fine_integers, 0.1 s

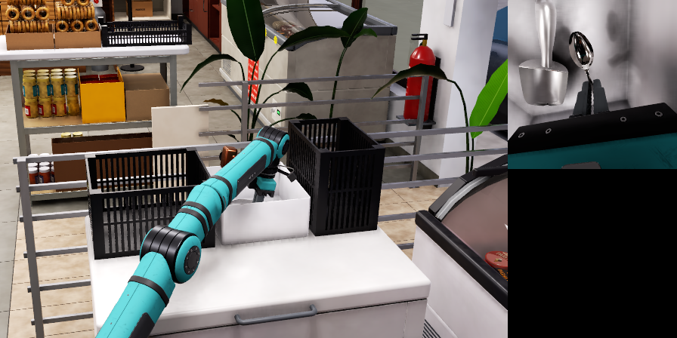R 1074 80 843, -15 14 -98, -71 -71 0, 6. Camera -586 -835 1756, 81 45 -38, 50 -87 3
107406,8005,84306,-28207,11695,2909,603

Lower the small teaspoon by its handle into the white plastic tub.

107363,8048,83469,-28212,11692,2913,542
